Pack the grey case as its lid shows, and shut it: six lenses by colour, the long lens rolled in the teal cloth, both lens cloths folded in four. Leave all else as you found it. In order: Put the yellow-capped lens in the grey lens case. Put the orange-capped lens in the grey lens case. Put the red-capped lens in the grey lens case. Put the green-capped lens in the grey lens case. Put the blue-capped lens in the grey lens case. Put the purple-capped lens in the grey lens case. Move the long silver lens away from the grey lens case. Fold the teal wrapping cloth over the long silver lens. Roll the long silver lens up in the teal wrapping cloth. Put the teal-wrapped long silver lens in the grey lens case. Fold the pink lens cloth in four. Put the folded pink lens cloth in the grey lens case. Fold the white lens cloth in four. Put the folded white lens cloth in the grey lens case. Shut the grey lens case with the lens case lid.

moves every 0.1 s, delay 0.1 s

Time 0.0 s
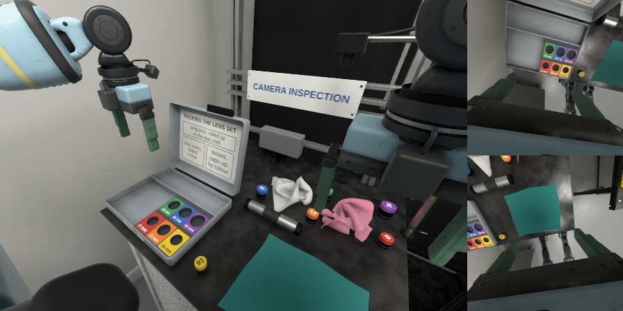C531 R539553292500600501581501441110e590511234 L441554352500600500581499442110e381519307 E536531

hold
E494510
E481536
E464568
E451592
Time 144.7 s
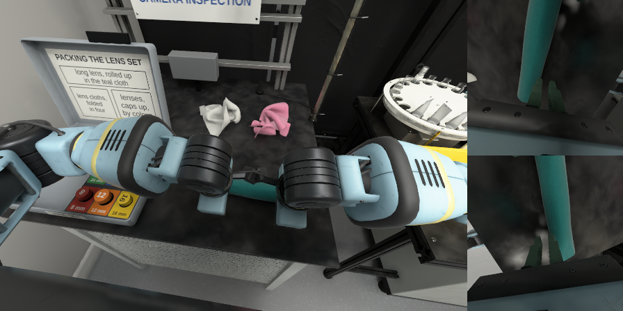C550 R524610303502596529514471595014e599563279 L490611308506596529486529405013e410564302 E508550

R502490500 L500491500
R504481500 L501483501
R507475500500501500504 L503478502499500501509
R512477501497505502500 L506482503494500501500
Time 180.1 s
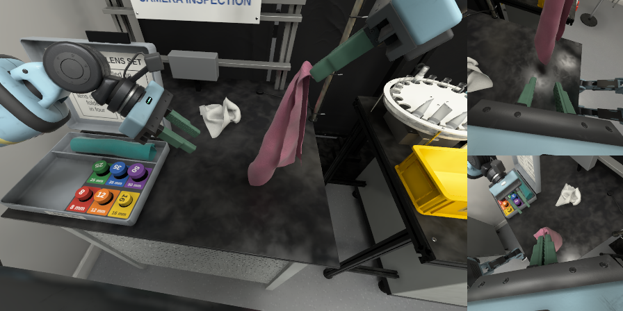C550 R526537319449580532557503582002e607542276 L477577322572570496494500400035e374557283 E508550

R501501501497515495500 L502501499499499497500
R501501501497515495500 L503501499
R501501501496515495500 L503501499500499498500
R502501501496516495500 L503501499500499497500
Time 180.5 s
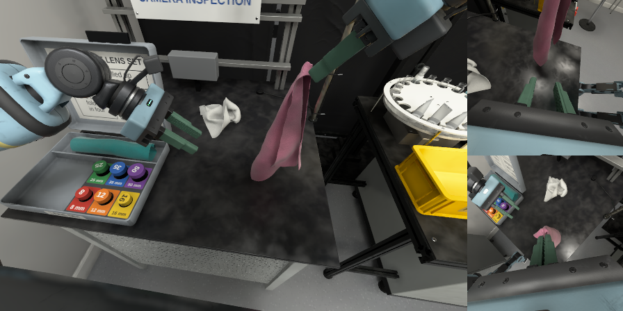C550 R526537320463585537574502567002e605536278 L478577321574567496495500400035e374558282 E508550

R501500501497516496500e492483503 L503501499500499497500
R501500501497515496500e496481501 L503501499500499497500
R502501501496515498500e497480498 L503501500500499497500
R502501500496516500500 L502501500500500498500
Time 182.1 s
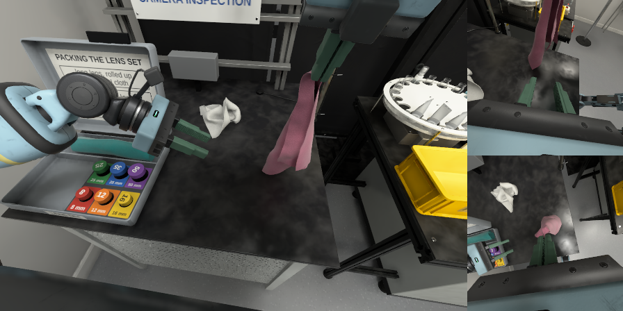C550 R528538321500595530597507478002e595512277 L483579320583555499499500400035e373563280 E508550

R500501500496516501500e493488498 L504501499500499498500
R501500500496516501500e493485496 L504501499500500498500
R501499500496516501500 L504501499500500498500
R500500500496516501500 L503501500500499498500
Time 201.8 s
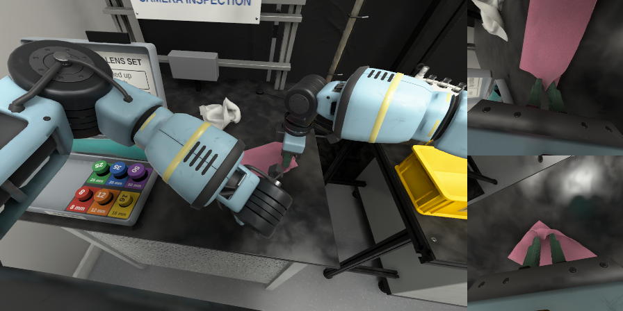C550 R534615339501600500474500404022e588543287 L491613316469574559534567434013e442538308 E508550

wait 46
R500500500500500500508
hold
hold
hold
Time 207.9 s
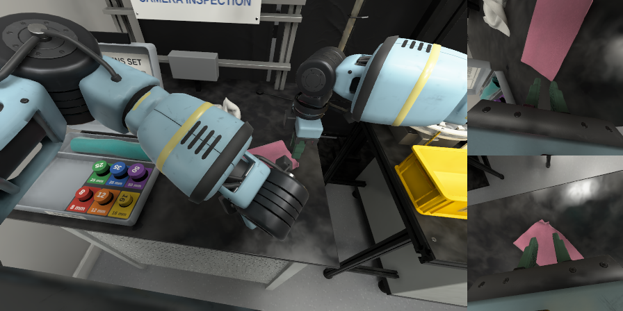C550 R538598337504600501497501400030e593533284 L495602309473581552549559435019e442530307 E508550

R508489493502482497500e508489495 L503493503497492494503
R507492495502482496500 L502496503497493495500
R507493495503482496500 L502496503498493495500
R506493494503482497500 L502496503498493495500
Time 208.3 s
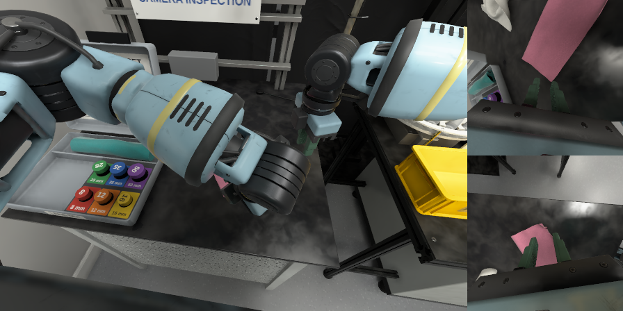C550 R542593334508600505524503403030e597530281 L496599310475585545561551439022e438530307 E508550

R506494493503482497500 L503496503498493495503
R507494494503483496500 L503497504498493496500
R507494494503483496500 L503497504498493496500
R507494494503482497500e510493492 L503497504498493495500
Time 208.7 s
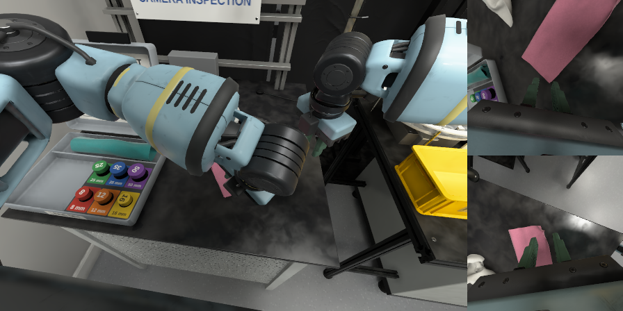C550 R545590332511599513549506413030e601528278 L497598312476588540570544445025e437531307 E508550

R506494493503482497500 L503496504498493495503
R506494493503482496500 L503496505498493495500
R506494494503482496500 L503497505498492495500
R507494494503483497500 L503497505497493495500
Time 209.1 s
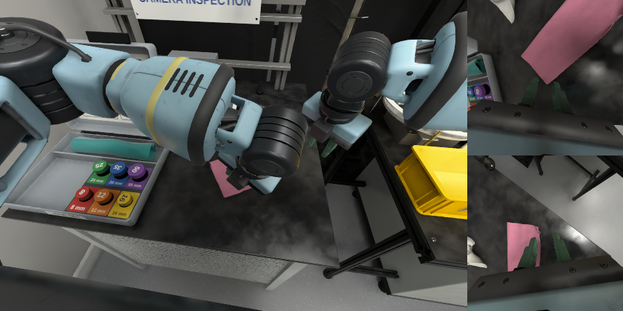C550 R547588329512597521571506430030e606526275 L498596314479591535579537452028e435532308 E508550

R507494494503483497500 L504496504497493495503
R506494493503482497500 L503497504498493495500
R505494494503482496500e511494489 L503497505498493495500
R505495494503482496500 L503497505498493495500
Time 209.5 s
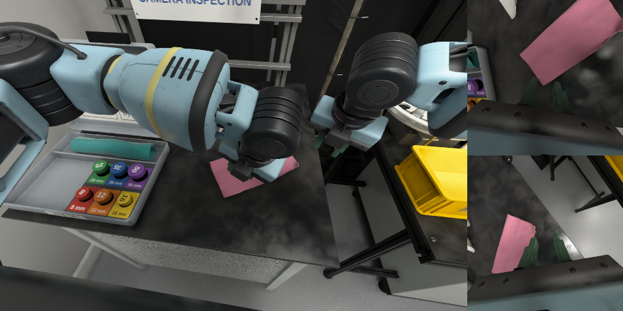C550 R550585326510595529587506452030e611524270 L500595316482594530587529459031e433533308 E508550

R506495493503482497500 L503498505498493495503
R506496492503483497500 L504499505498493495500
R505496493503483497500 L504498505498492496500e499500500
R503497494504483498500 L504498506498492496500e499500500
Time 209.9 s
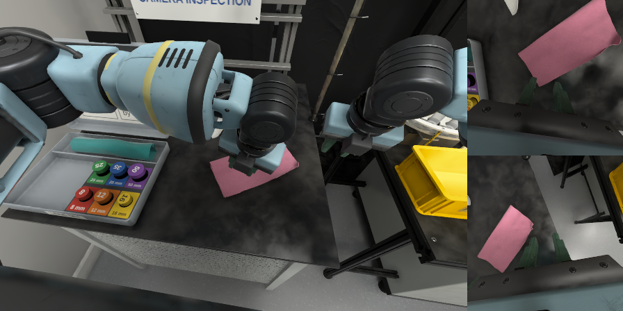C550 R553583323506593535597502477030e617524265 L501594318486596525592521468034e432534308 E508550

R503497495505483500500 L504498507498491496500
R502498495506483502500 L504499508497491497500
R501499495506483504500 L504499508498490497503
R500499496507483504500 L504500508498490497500
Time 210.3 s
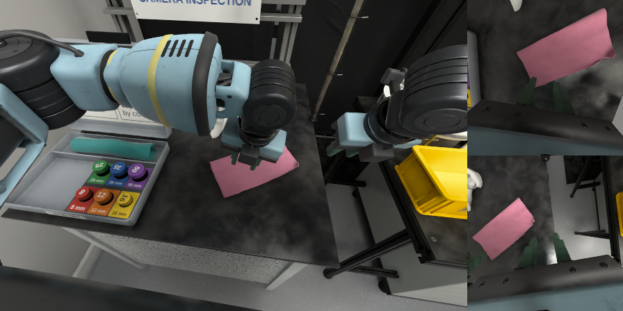C550 R554582321495590543600504503030e624527257 L503593321488597520597516481035e432535308 E508550

R500499496507484504500e515506479 L504501508498490497500
R500499495507484504500 L504501509497490497500
R500498495507483504500 L504501509497490497500
R500499495506483504500 L504501509498490497500
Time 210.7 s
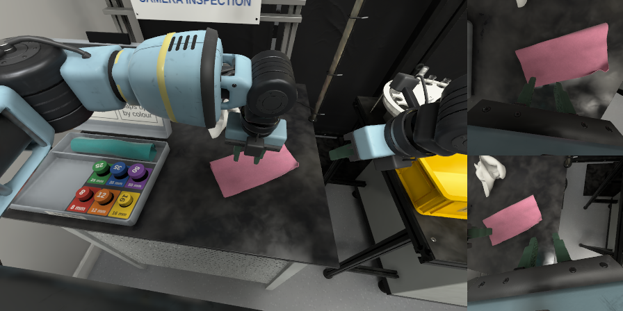C550 R554581319479584549596508528030e631531248 L505594325490598514599511496037e433537308 E508550

R500499495506483504500 L505501509498490497503
R500500494507483504500 L504501509498490498500
R500500494507483504500 L504502509498490498500
R500499493507483504500 L504501509498490497500
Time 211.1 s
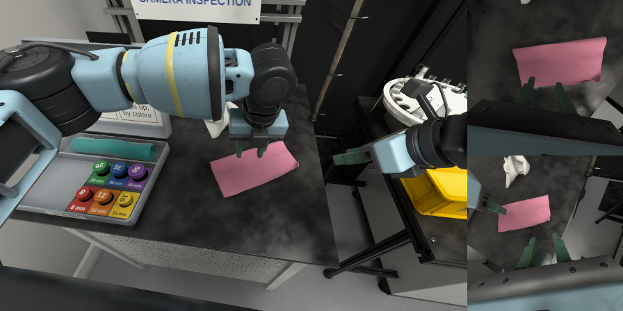C550 R554581316462578549585509552030e635536239 L506594329492599510599507510040e435538308 E508550

R500499493507483504500 L504501509497490497500e504500500
R500499493507483504500 L504501509497490497500
R500499493506483504500 L505501509498490497504
R500499494507483504500 L505501509498489497500
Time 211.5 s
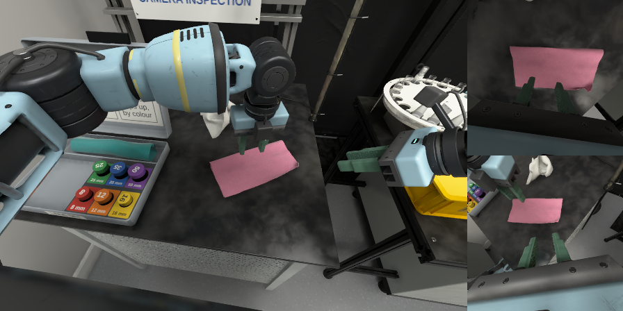C550 R554581313445570545568507573030e638539232 L508594333495600505597504525041e437539308 E508550

R500499493507484504500 L504501509498490497500
R500498494507485503500 L504501508498491497500
R500499494506487503500 L503501507498492498500
R500500496504491502500 L502501505499495499500
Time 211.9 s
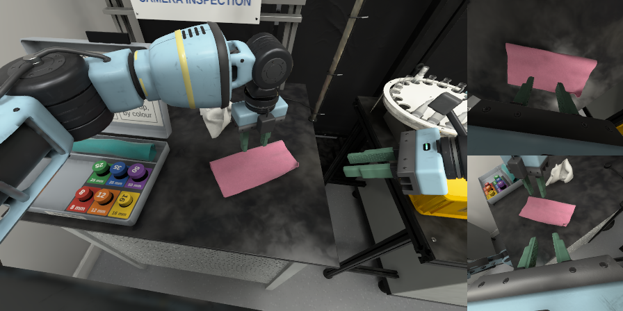C550 R554580311432563537550502587030e639542229 L510595336499600501592501539044e438541308 E508550

R500500497502494501500 L502501503500497499500
hold
hold
hold
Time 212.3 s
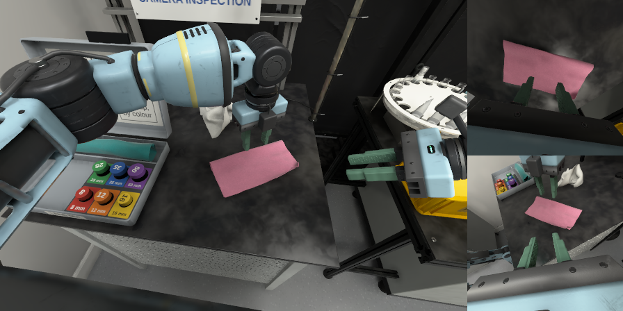C550 R554580310429561534543500590030e639543228 L511595337500600500590500543044e439541308 E508550

L500503500
L501506500
L502512499
L503517498499501500500
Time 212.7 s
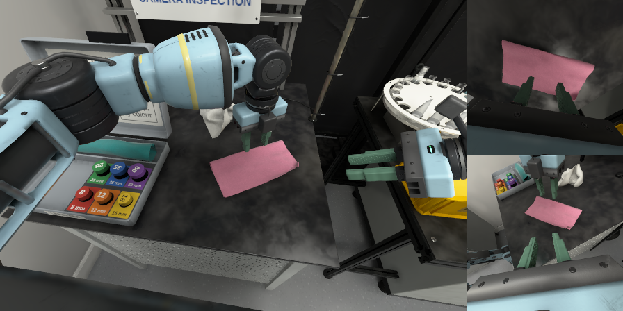C550 R554580310429561534543500590030e639543228 L511598337500600501590500543044e439542308 E508550

L504521498
L504521499
L503522499
L502521499e501508499
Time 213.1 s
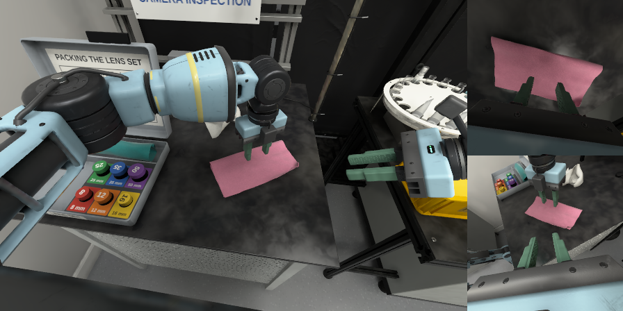C550 R554580310429561534543500590030e639543228 L513607337500600500591500542044e441548308 E508550

L501519499
L501516500
L500512500
L500507500
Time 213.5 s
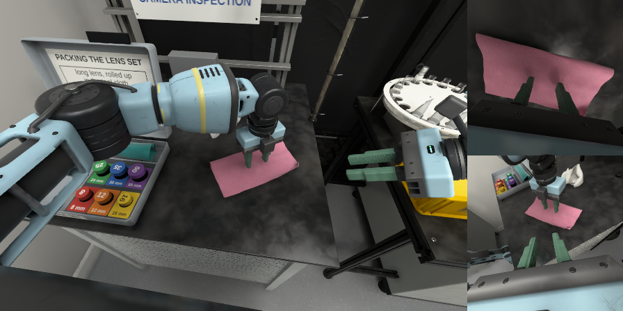C550 R554580310429561534543500590030e639543228 L513614336500600500591500542044e442551308 E508550

L500503500
L500501500
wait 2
L500501500
L500502500
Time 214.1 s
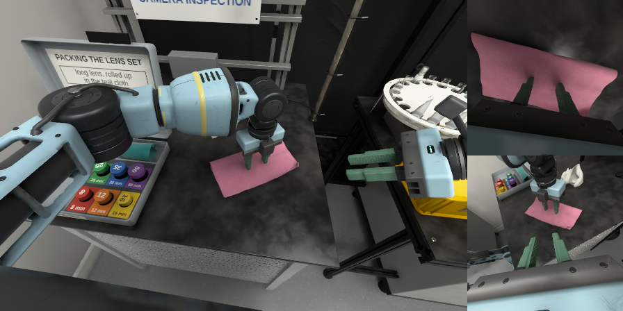C550 R554580310429561534543500590030e639543228 L513615336500600500591500542044e442551308 E508550

L500503500
L500503500
L500504500
L500504500
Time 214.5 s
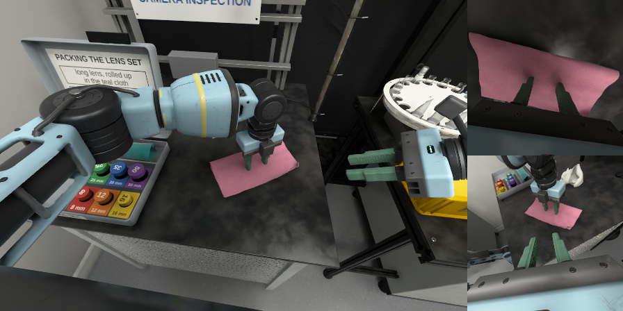C550 R554580310429561534543500590030e639543228 L513616336500600500591500542044e442552307 E508550

L499504500
hold
L499504500500500500496
hold
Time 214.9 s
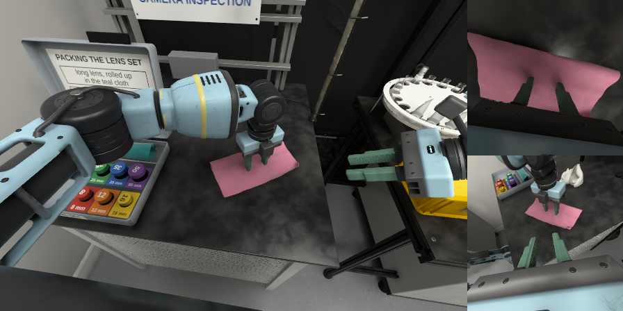C550 R554580310429561534543500590030e639543229 L513617336500600500591500542040e442552308 E508550

hold
hold
L500503501500500500495
hold
L500504500
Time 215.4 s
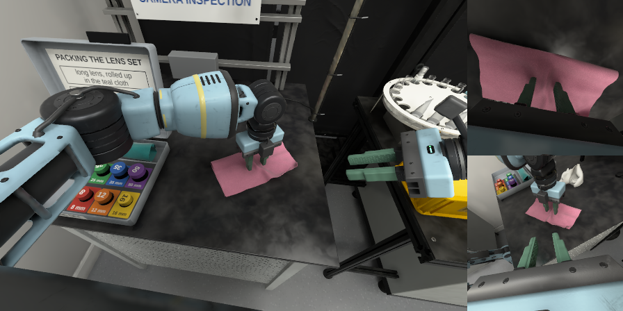C550 R554580310429561534543500590030e639543229 L513616337500600500591500542036e442552308 E508550

hold
L499503500500500500495
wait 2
L500504500
L500504500500500500496
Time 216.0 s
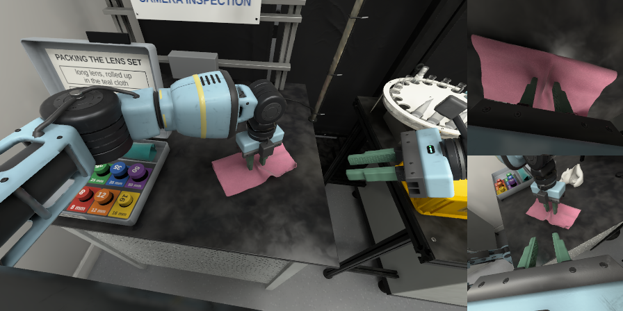C550 R554580310429561534543500590030e639543229 L513616337500600500591500542031e442552308 E508550

hold
hold
hold
L499503500499500500495
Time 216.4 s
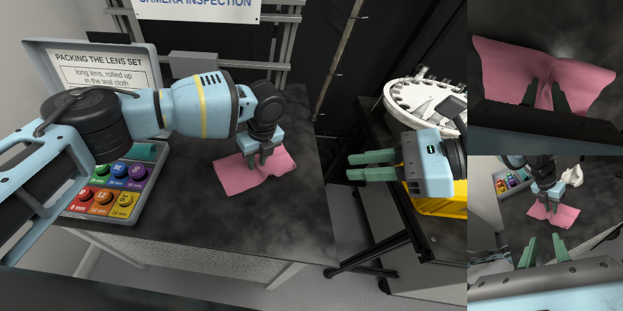C550 R554580310429561534543500590030e639543229 L513617337500600500591500542027e442552308 E508550

hold
hold
L499504500
L499504500500500500495
hold
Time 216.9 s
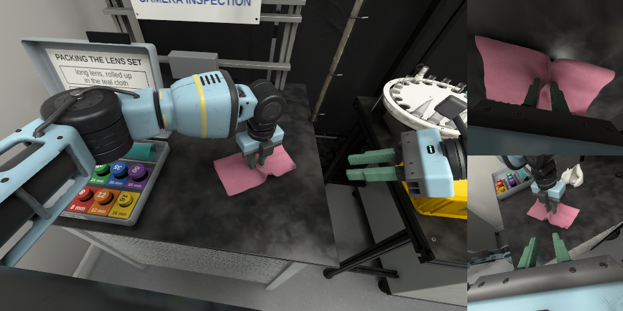C550 R554580310429561534543500590030e639543229 L513617337500600500591500542018e441552308 E508550

hold
hold
L500504500500500501495
hold
hold
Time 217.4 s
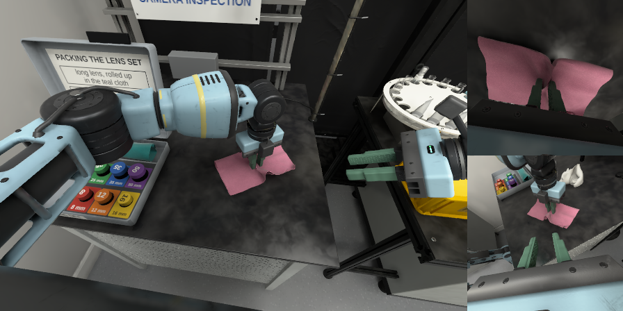C550 R554580310429561534543500590030e639543229 L513617337500600500591500542013e442552308 E508550

hold
L499503500500500500496
hold
L499504500
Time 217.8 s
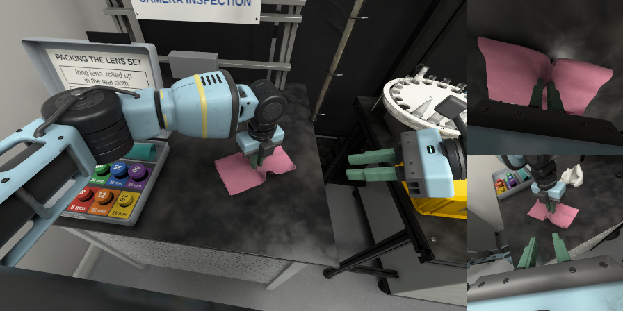C550 R554580310429561534543500590030e639543229 L513616337500600500591500542010e442552307 E508550

hold
L499504500500500500497
hold
hold
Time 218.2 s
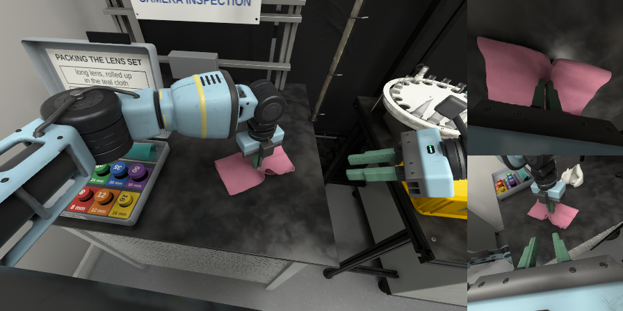C550 R554580310429561534543500590030e639543229 L513616337500600500591499542005e442552308 E508550

hold
L499504500499500501495
hold
hold
hold
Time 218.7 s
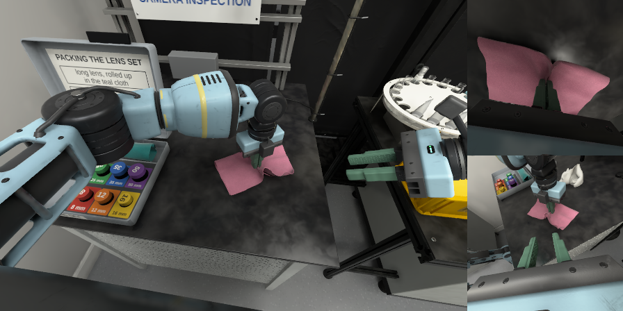C550 R554580310429561534543500590030e639543229 L513616337500600500591500542002e442552307 E508550

L499503500
hold
L499504500
hold
hold
L499504500500500500500
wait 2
L499501500
L499498500
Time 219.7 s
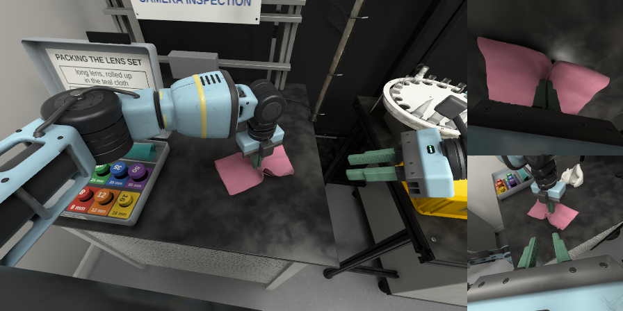C550 R554580310429561534543500590030e639543229 L513616337500600500591500542002e442552308 E508550

L500493500
L500487500
L500484500
L500484500
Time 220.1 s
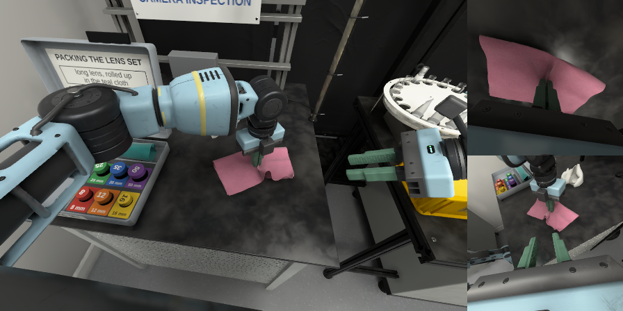C550 R554580310429561534543500590030e639543228 L513613337500600500591500542002e441550308 E508550

L500484500500501500500
L500484500
L500485500
L500487500
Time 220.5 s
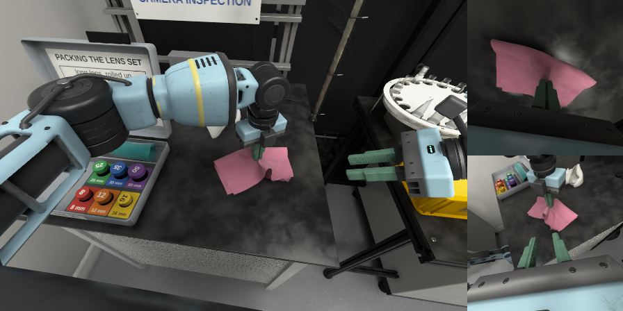C550 R554580310429561534543500590030e639543228 L513606336500600500591500541002e441547308 E508550

L500491500
L500495500
hold
hold
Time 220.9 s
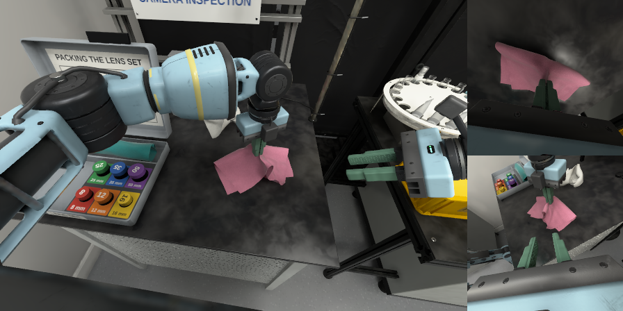C550 R554580310429561534543500590030e639543228 L513602337500600500591500541002e441546308 E508550

hold
L500502500
L500504500
L500507500
L500510500
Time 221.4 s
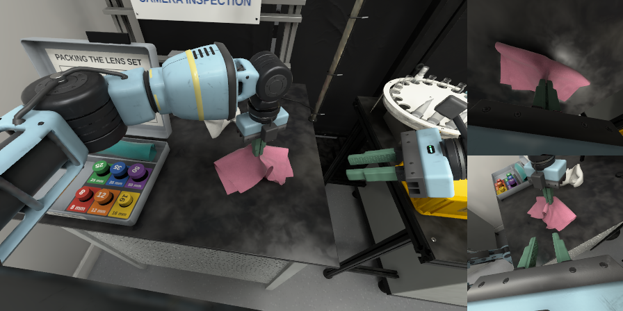C550 R554580310429561534543500590030e639543228 L513603337500600500591500541002e441547308 E508550

L499512500
L499513500e500503500
L499513500501499500500
L500512500
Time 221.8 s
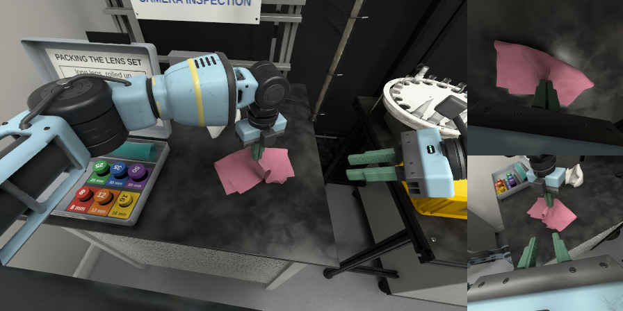C550 R554580310429561534543500590030e639543228 L512609337500600500591500541002e441549308 E508550

L499511500
L499509501
L499507501
L500505500
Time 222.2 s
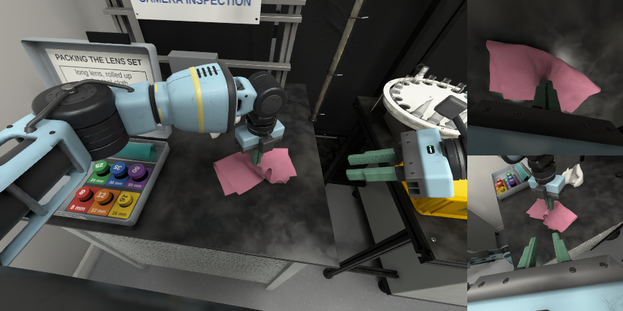C550 R554580310429561534543500590030e639543228 L512613337500600500591500542002e441551308 E508550

hold
hold
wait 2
L500500500500500500510
hold
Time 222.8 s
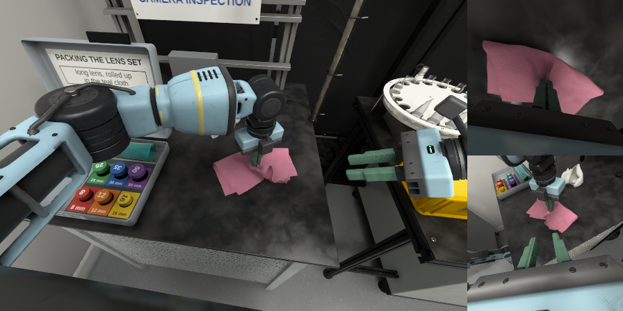C550 R554580310429561534543500590030e639543228 L512614337500600500591500542002e441551308 E508550

hold
hold
L500500500500500500513
hold
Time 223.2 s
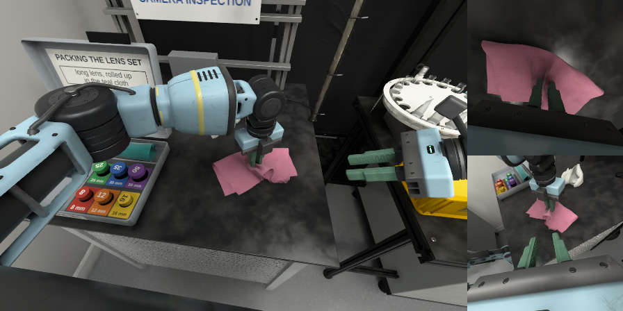C550 R554580310429561534543500590030e639543228 L512614337500600500591500542019e441551308 E508550

hold
hold
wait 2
R500502502499501498500 L500497500
R499504504498502496494e499493507 L500493500
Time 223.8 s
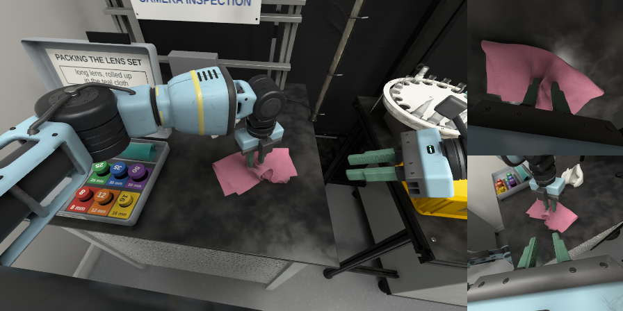C550 R554581310430562534544500590030e639542229 L512614337500600500591500542025e441551308 E508550

R496506506496504493500 L500488500
R495508508494506490492 L499484500499500500500
R494510511493507488500 L499482499
R494510513493508488497 L497483498500500500496
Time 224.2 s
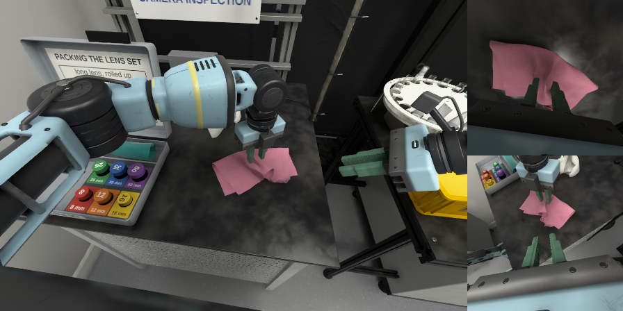C550 R552583313441573534551501586020e636538237 L512607336500600500591500542025e440548308 E508550

R494510514493509488500 L495485495
R493510515492509488497 L492487493500500500496e490490501
R492511517492509489500 L490489491
R492511518492509489497 L489490490499500500496
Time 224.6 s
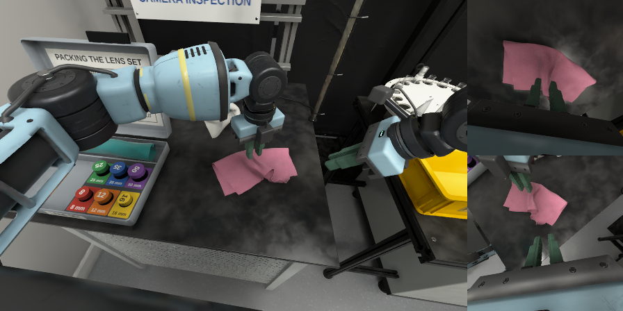C550 R549588320459586531562501579014e629533252 L509601334500600500591500542017e436544308 E508550

R492511518491509489500 L488493489
R491510518491509490500 L487493488500500500497
R491511519492508491500 L486495486
R490510520492508492497 L484497485
